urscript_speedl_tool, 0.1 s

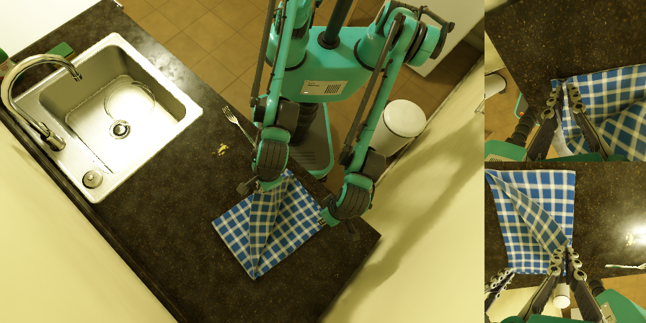R 100 921 273, 1 100 0, -42 0 91, 2. L 307 1002 192, 1 100 0, -78 1 -63, 8. Camera 1220, 4 93 36, 100 -4 0

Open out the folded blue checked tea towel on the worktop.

speedl(in_tool([0.000, 0.000, 0.000, 0.00, 0.00, 0.00]), a=5) # right
rq_move(255) # right
speedl(in_tool([0.000, 0.006, 0.002, 0.00, 0.00, 0.00]), a=5) # left
rq_move(181) # left
